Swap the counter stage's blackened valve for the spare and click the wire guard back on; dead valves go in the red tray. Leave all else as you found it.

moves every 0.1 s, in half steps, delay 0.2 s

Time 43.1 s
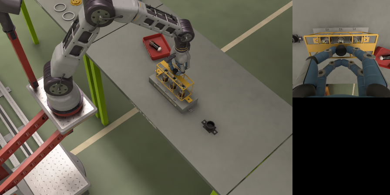C556 R550804493500600500435499576020t519482646i518518647m482505641r482496642e468697475

hold
R500508500
R500516500
R500520500
R500516500
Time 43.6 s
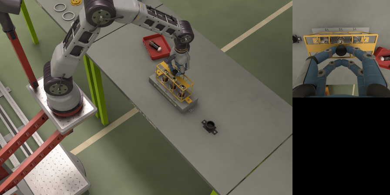C556 R550806493500600500435499576020t519482646i518518647m482505641r482496642e468697476

R500522500
R498528501
R498530501
hold
R498520501
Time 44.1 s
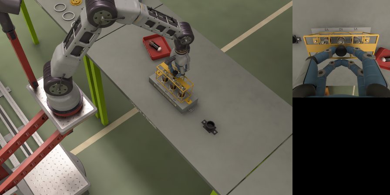C556 R550808493500600500435500576020t519482645i518518646m482505641r482496642e470698476

R498512501
R498504501
R498498501
R498498501
hold
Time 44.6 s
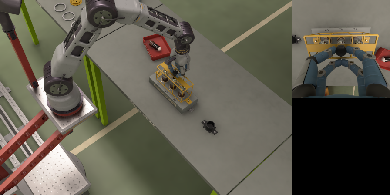C556 R550807493499600500435500576020t519482645i518518646m482505641r482496642e470698476

hold
R498498501t500519492i500472487m500481490r500519489
Rt499500500i500499500m500499500r500501500
Rt500499500i500501500m500500499r500499500
R500494500m500500499
R498472499t500501499m500500499r500500499
R491448498t500500499i500500499
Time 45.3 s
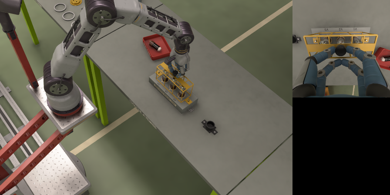C556 R550807493500600500435500576024t518479646i518519647m482507642r482494643e469698476

R464426492t500496499i500504499m500504500r500496500
R435418486t500491501i500508501m500515503r500485503
R411416481t500488501i500511501m500520504r500479504
R407426482t500488501i500512501m500522504r500478504
R420442484t500488500i500512500m500519502r500481502
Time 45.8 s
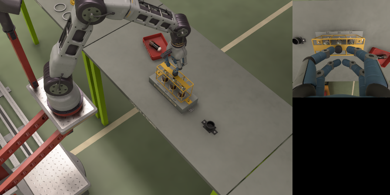C556 R543793491500600500435500576031t519475646i518522646m482512642r482489643e458691473

R442462488t500488500i500513500m500516501r500484501
R471482494t500491500i500510500m500512500r500488500
R491492497t500496500m500507500
R500500500
Rt500501500r500498500
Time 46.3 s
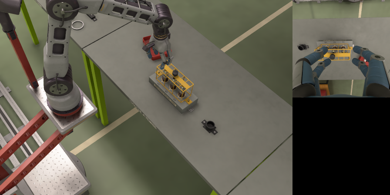C556 R526780488500600500435500576064t519458646i518538647m482538647r482463647e438684469

hold
hold
hold
hold
hold
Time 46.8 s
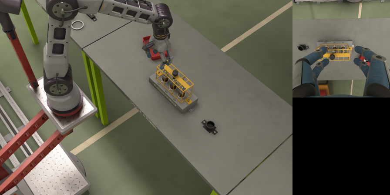C556 R525780488500600500435499576070t519457646i518542647m482542646r482457647e438684469

hold
hold
hold
hold
hold
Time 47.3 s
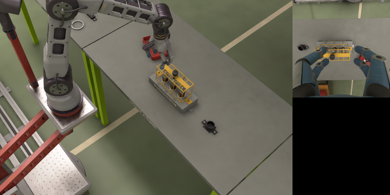C556 R525780488499600500435499576070t519457646i518542647m482542646r482457647e438684469

done
